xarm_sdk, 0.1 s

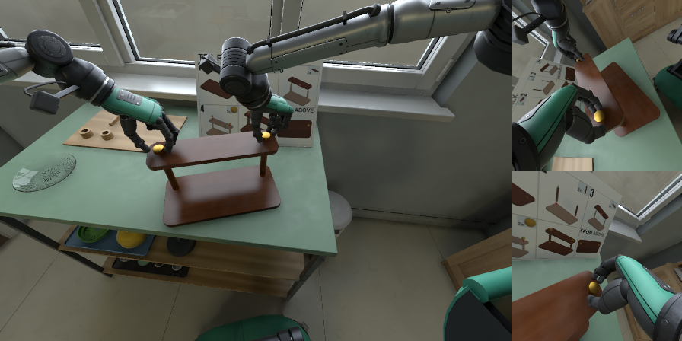R 533 -131 175, 1 -1 -100, 59 -81 1, 31, tips 15 24 124, 24 70 125, 6 69 125, -10 41 59, -22 41 53. L 529 135 174, 1 2 -100, -1 100 2, 31, tips 15 -24 124, 24 -71 126, 6 -69 125, -10 -41 61, -22 -41 55. Base. Head -11 41. Camera 135 -16 495, 65 -15 -75, -20 -98 3
right.set_servo_cartesian([533.2, -131.3, 175.2, 179.4, 0.0, 36.0])
right.set_gripper_position(274)
right.move_thumb(14.7, 23.5, 124.2)
right.move_index(23.6, 69.5, 125.3)
right.move_middle(5.5, 69.3, 124.7)
right.move_ring(-9.8, 40.7, 59.3)
right.move_little(-22.0, 40.8, 53.3)
left.set_servo_cartesian([529.4, 135.5, 173.8, 179.0, 0.7, -179.3])
left.set_gripper_position(278)
left.move_thumb(14.7, -23.6, 124.2)
left.move_index(23.7, -70.7, 125.6)
left.move_middle(6.1, -69.4, 125.0)
left.move_ring(-10.1, -41.1, 61.3)
left.move_little(-21.6, -40.6, 54.9)
base.move(0.0, 0.0, 0.0)
head.move(-11.5, 41.3)

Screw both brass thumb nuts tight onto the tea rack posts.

right.set_servo_cartesian([533.6, -132.0, 174.7, 179.5, -0.1, 61.9])
right.set_gripper_position(279)
right.move_thumb(14.8, 22.8, 124.3)
right.move_index(23.6, 70.0, 125.3)
right.move_middle(6.5, 70.1, 124.8)
right.move_ring(-9.9, 40.7, 63.6)
right.move_little(-21.4, 39.8, 57.0)
left.set_servo_cartesian([528.3, 133.5, 174.2, 180.0, 0.7, -152.6])
left.set_gripper_position(286)
left.move_thumb(14.5, -23.7, 124.2)
left.move_index(23.7, -71.4, 125.6)
left.move_middle(6.1, -69.9, 125.0)
left.move_ring(-10.1, -41.9, 62.6)
left.move_little(-21.7, -40.6, 56.7)
base.move(0.0, -0.2, 0.0)
